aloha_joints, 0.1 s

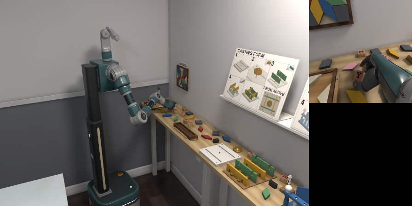R joints 8 30 -30 113 -3 -58 96, 548 -106 50, 43 51 -75, 78 -63 2, 34, tips 15 13 124, 15 81 125, 6 43 74, -10 40 66, -22 39 60. Torso joints 779. Base. Camera -670 -1804 882, 50 79 -36, 84 -54 -2
[0.131, 0.526, -0.516, 1.966, -0.046, -1.018, 1.677, 0.35, 0.015, 0.013, 0.124, 0.015, 0.081, 0.125, 0.006, 0.043, 0.074, -0.010, 0.040, 0.066, -0.022, 0.039, 0.060, 0.779, 0.000, 0.000, 0.000]

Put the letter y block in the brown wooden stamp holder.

[0.125, 0.512, -0.520, 1.932, -0.064, -0.988, 1.680, 0.36, 0.015, 0.013, 0.124, 0.015, 0.081, 0.125, 0.006, 0.043, 0.074, -0.010, 0.040, 0.065, -0.021, 0.039, 0.059, 0.779, 0.000, 0.000, 0.000]
